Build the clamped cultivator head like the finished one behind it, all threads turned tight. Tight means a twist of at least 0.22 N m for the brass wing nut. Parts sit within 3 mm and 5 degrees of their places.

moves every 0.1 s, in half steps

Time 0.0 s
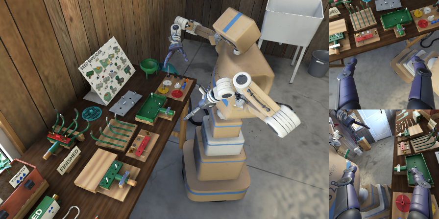C545 R515708565496540409413544523126t500426646i500574647e552703667 L533705461456584532561501579126t500575646i500426647e604661401

R503498500 L503498500
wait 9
R502494501 L502494501
R502488501e498492499 L502488501e503486502
R502478501e500482497 L504478501e505474504
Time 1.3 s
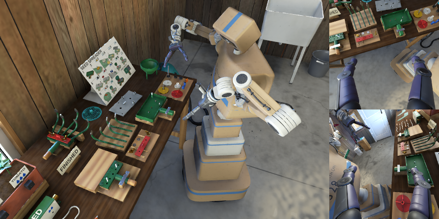C545 R515707565496540409413544523126t500426646i500574647e552702667 L532704461456584532561501579126t500575646i500426647e604660401

R504466501e500472497 L504466501e505462504
R504458501e498466496 L503458500e505454504
R503452500e496460495 L502452501e506448505
R500442500e494454495 L502442501e507442508
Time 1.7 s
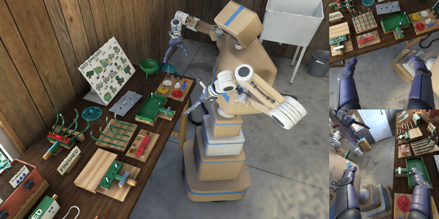C545 R515698565496540409413544523126t500426646i500574647e552696667 L533695461456584532561502579126t500575646i500426647e605651402

R502446501e495456496 L503448500e505448506
R502456501e500460497 L503456500e503456502
R503460500e500462497 L503460500e502458501
R503460500e500462497 L502460501e502456501
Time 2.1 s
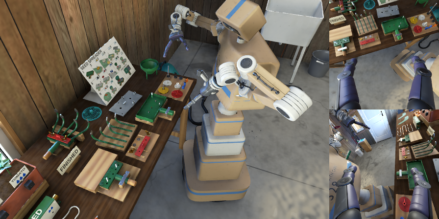C545 R515689565496540409413544523126t500426646i500574647e551687666 L533686461456584532561502579126t500575646i500426647e607642403

R503458500e500462497 L502458501e502456501
R502458501e500462497 L503458500e502456501
R502454501e500458497 L503454500e502454501
R503456500e500460497 L504456501e502454501
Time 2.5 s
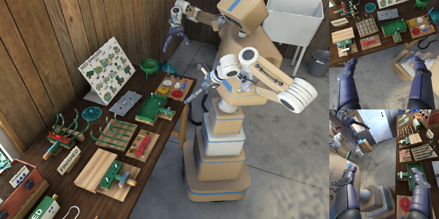C545 R515680565496540409413544523126t500426646i500574647e551678666 L533677461456584532561501579126t500575646i500426647e607632403

R503454500e498458499 L503454502e500452503
R504456501e498460499 L502456501e500454503
R503458502e498460499 L503456500e500456503
R503460500e498462499 L503458500e500458500
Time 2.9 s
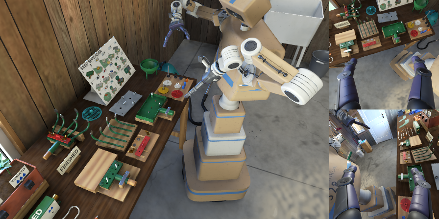C545 R515672565496540409413544523126t500426646i500574647e551670666 L533669461456584532561501579126t500575646i500426647e608623404

R503458500e498460499 L503458500e500456500
R503456500e498460499 L502458501e500454500
R502456501e498458499 L503456500e499454502
R502454501e498458499 L503454500e500454503
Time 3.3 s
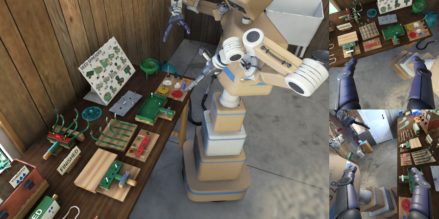C545 R515663565496540409413544523126t500426646i500574647e551662665 L533660461456584532561501579126t500575646i500426647e608614404

R503456500e498460499 L503456500e500456503
R503458500e498462499 L502458501e499456502
R503458500e498462499 L503458502e500456500
R502456501e498460499 L504456501e502454501
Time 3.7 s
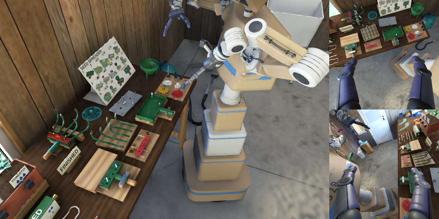C545 R515655565496540409413544523126t500426646i500574647e551653665 L532652461456584532561501579126t500575646i500426647e608605404

R503458502e498460499 L503458500e500456500
R504462501e500462500 L503462500e498458499
R503472500e503468500 L502472501e497464498
R503482500 L502480501e498476499
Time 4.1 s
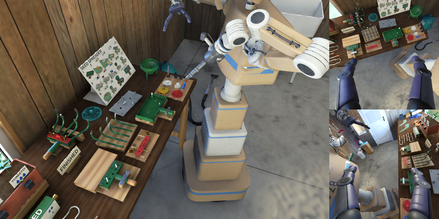C545 R515648565496540409413544523126t500426646i500574647e552645665 L532645461456584532561501579126t500575646i500426647e608597404

Le500490500
L504496501
hold
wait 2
L498498499502498501500
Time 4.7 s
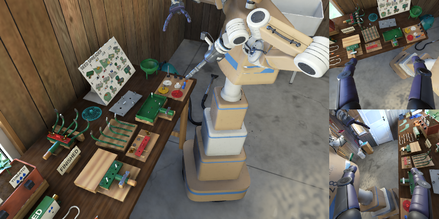C545 R515648565496540409413544523126t500426646i500574647e552645665 L533645461456584532561501579126t500575646i500426647e608596404

L488498493505494504500
R502496501 L468500486512484507500
L448506477520474510500
R503496500 L428514463526464512500e478540476
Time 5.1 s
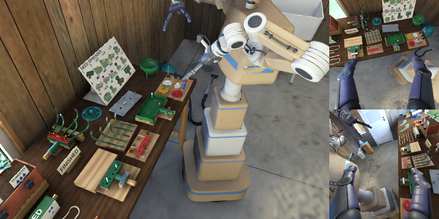C545 R515648565496540409413544523126t500426646i500574647e552644665 L526645458449579534552497585126t500575646i500426647e606600402

L416528446531454512500e476550475
L407546427533442512500e471568472
L407572410533432509500e463582473
L418600398528428503500e463588476
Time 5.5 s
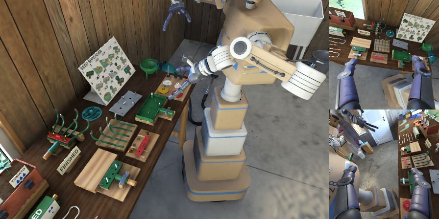C545 R515648565496540409413544523126t500426646i500574647e552644665 L506655444432568529519478596126t500575646i500426647e600613396

L434632390523422499500
L460660392516422495500
L493676401508422489500
L524686413499428484500e469610505
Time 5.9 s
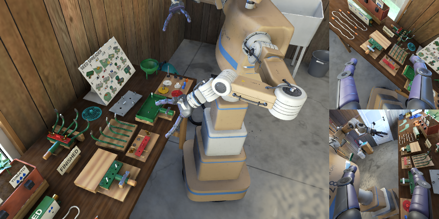C545 R515648564496540409413544523126t500426646i500574647e552644666 L496685422427569500467466588126t500575646i500426647e593632393

L548684434490436483500e472612514
L564666453484446481500e474600518
L573644471481454481500e475596524
L573616484479464485500e480582525
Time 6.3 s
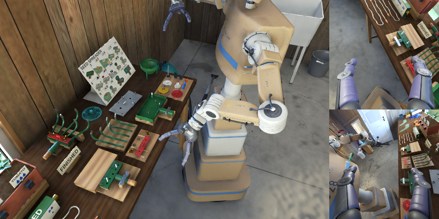C545 R515648564496540409413544523126t500426646i500574647e552644666 L507720410443576468432479570126t500575646i500426647e589652396

L566588494479476487500e487564525
L553562499483484490500e489552522
L538540503488490493500e491536519
L522520501492494497500e493520510
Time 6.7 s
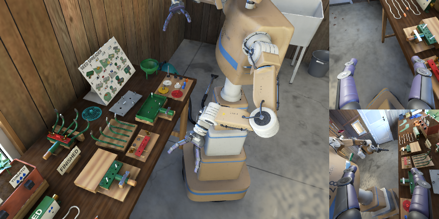C545 R515648565496540409413544523126t500426646i500574647e552644666 L518735409453574452422492562126t500575646i500426647e587662400

hold
hold
hold
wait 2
L503494502
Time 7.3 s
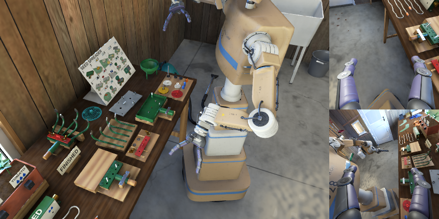C545 R515648565496540409413544523126t500426646i500574647e552644665 L519736409454574450422493562126t500575646i500426647e587662400

hold
hold
hold
L503498500 B500501499
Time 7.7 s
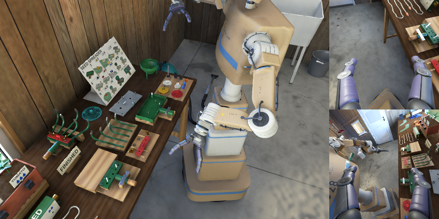C545 R515648565496540409413544523126t500426646i500574647e552644665 L519735409454574451422493562126t500575646i500426647e587663401

B499504494
B497509486
B496515477
B495521468
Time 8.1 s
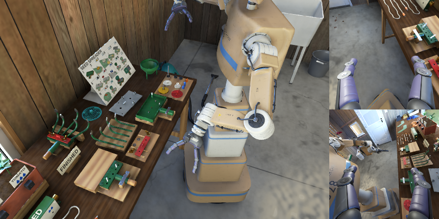C545 R518648565492540409414544527126t500426646i500574647e558644664 L514735409452574453425493565126t500575646i500426647e583663398

B494526460
B492531452
B491536444
B491540438
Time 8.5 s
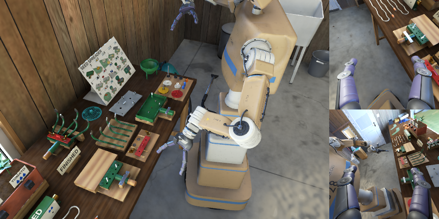C545 R526648563479540411419544539126t500426646i500574647e578644656 L500735409446574460435493575126t500575646i500426647e568663389

B490545431
B490549427
B489551423
B489553419
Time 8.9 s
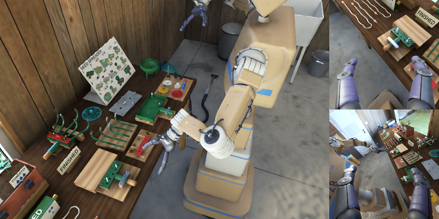C545 R538648558460540418429544556126t500426646i500574647e607644639 L479735413439574473453493588126t500575646i500426647e542663379

B489555416
B489556416
B488557413
B488556414
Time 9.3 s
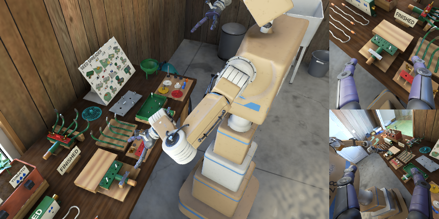C545 R549647549441540430445544571126t500426646i500574647e636644611 L457735423434574488475493597126t500575646i500426647e510663375

B489556414
L503496500 B489556415
B489554418
B489551422
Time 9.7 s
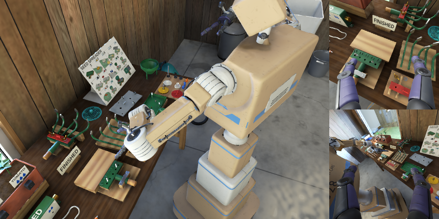C545 R557647538426540446464544582126t500426646i500574647e658644577 L439735438433574505499493600126t500575646i500426647e478663379

B490547428
B490546431
B491540440
B492536445
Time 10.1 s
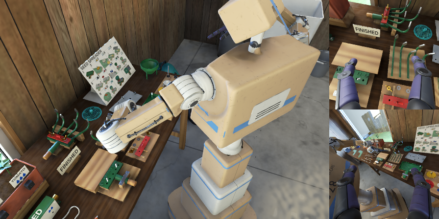C545 R562647528417540461480544588126t500426646i500574647e668644546 L427736453435574517518493598126t500575646i500426647e453663388

B493531452
B494525461
B495521468
B496515477
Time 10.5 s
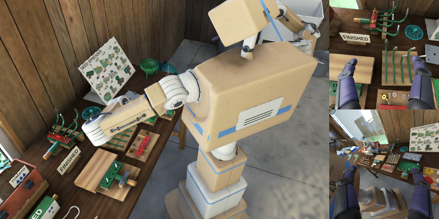C545 R564647523413540470490544589126t500426646i500574647e672644527 L421735462437574524529493596126t500575646i500426647e439663395

B497509486
hold
hold
hold
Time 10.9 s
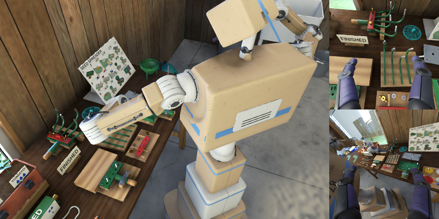C545 R565648522413540472491544589126t500426646i500574647e672644522 L421735464438574525530493595126t500575646i500426647e436663397

hold
hold
L503522500500500503500t500493500i500507500
L504546501504500505500t500488500i500512500
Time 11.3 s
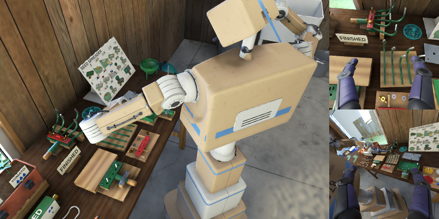C545 R565647522413540472491544590126t500426646i500574647e672644523 L421739464437573525530493595124t500571646i500430647e436662397

L502558501504500508500t500489500i500512500
L498562499503500510500t500491500i500511500
L500564500505500511500t500493500i500511500
L500562500505502511500i500511500
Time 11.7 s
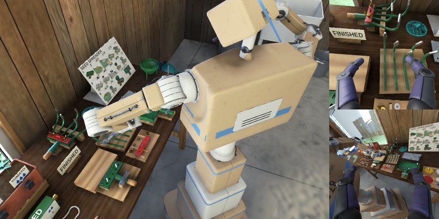C545 R565648522413540472491544590126t500426646i500574647e672644523 L421752464432569526530493595097t500558646i500445647e436664405

L500552500503502510500t500495500i500511500
L502542501502500507500t500494500i500511498
L503526500502500504500t500492499i500511493
Lt500492499i500512488
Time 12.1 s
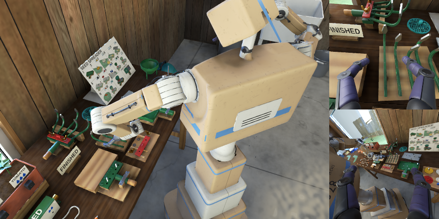C545 R565647522413540472491544589126t500426646i500574647e672644523 L421760464430565528531493595074t500550646i500459643e439670412

Lt500492499i500512486
Lt500492496i500511490
Lt500492493i500511495
Lt500491489i500510498
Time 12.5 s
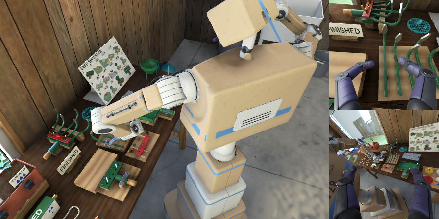C545 R565648522413540472491544589126t500426646i500574647e672644523 L421760464430565528531493595050t500540641i500473631e439670412

Lt500489488i500513499
Lt500490491i500512499
Lt500492496i500511500
Lt500495499i500505500
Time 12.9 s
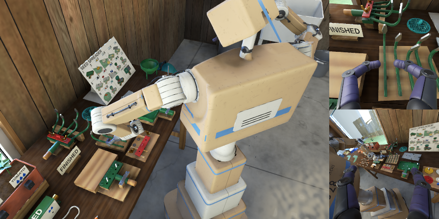C545 R565648522413540472491544589126t500426646i500574647e672644523 L421760464430566528531493595025t500528630i500486631e439670412

Lt500495500i500503500
Lt500493500
Lt500491500
Lt500493497i500509496
